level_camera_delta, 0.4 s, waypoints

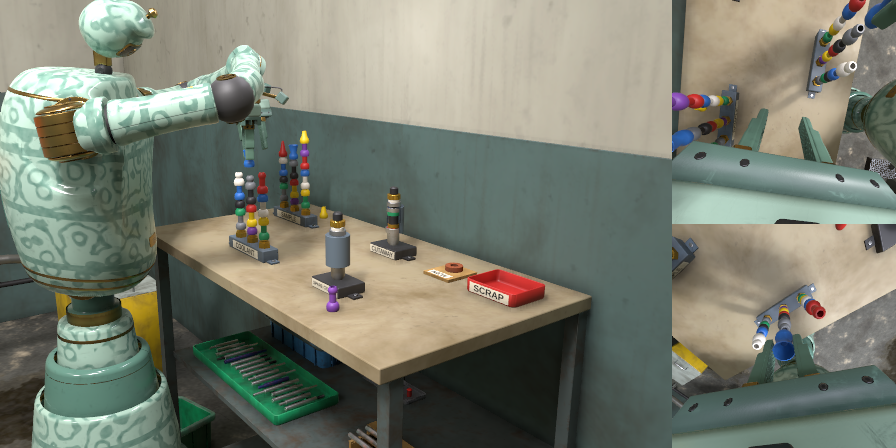R -213 247 1624, -1 100 -1, 28 -1 -96, 25. L -219 253 1817, 18 94 -29, -85 0 -52, 44. Base. Camera 1347, 0 25 97, 100 1 0

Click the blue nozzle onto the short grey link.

R502529498501500500475 L500500500
